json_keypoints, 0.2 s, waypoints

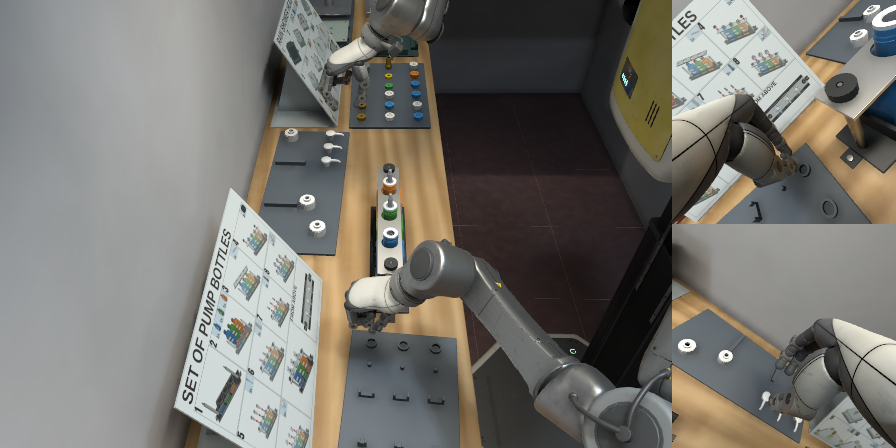R 601 -302 1082, 0 0 -100, 100 0 0, 33, tips 15 26 134, 26 75 135, 7 75 135, -11 44 71. L 544 179 923, 1 0 -100, -97 26 -1, 0, tips 16 -38 134, 18 -59 135, 7 -47 74, -11 -44 66. Base. Camera 550 769 1760, 6 -71 -70, -100 -4 -4
{"right": {"points": [600.8, -302.2, 1202.3, 574.3, -301.7, 1082.3, 627.2, -301.7, 1082.3], "thumb": [14.6, 26.0, 133.8], "index": [25.5, 74.8, 135.0], "middle": [7.3, 75.3, 135.3], "ring": [-10.8, 43.8, 70.9]}, "left": {"points": [543.7, 178.9, 1042.7, 534.7, 181.2, 922.7, 554.0, 176.0, 922.8], "thumb": [16.4, -37.7, 134.0], "index": [17.5, -58.7, 135.4], "middle": [7.1, -46.9, 74.4], "ring": [-10.6, -44.0, 66.3]}, "base": [0.0, 0.0, 0.000]}

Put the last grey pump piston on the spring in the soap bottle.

{"right": {"points": [600.7, -302.4, 1202.3, 574.0, -302.0, 1082.3, 627.4, -301.9, 1082.3], "thumb": [14.6, 25.4, 133.8], "ring": [-10.8, 43.3, 70.1]}, "left": {"points": [540.8, 165.1, 1092.0, 531.4, 167.5, 971.9, 550.7, 162.3, 972.0], "thumb": [17.3, -46.3, 131.3], "index": [18.8, -50.5, 132.7], "middle": [7.1, -46.8, 72.3], "ring": [-10.6, -44.0, 63.9]}}
